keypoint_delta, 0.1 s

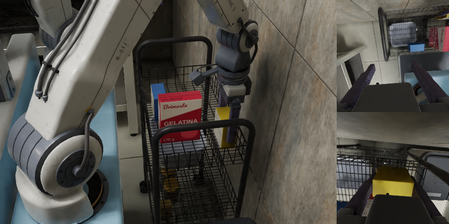R 135 574 669, 0 100 0, 15 0 -99, 69. L -31 341 915, 0 100 0, 15 0 -99, 80. Camera 1129, 0 62 78, 100 0 0

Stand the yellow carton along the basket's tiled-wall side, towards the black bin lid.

R504503501501500495500500506
